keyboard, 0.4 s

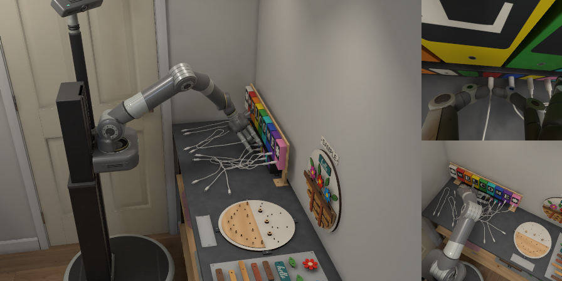R 211 1249 2140, 56 83 0, 16 -11 -98, 3, tips 0 -16 159, 30 126 156, 0 10 162, -30 127 155. Base. Camera 2144, 0 50 86, 100 1 0

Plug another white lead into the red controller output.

> a2 w1 z18 thumb 0 -26 10 index 0 -1 1 middle 0 41 17 ring 0 -2 2
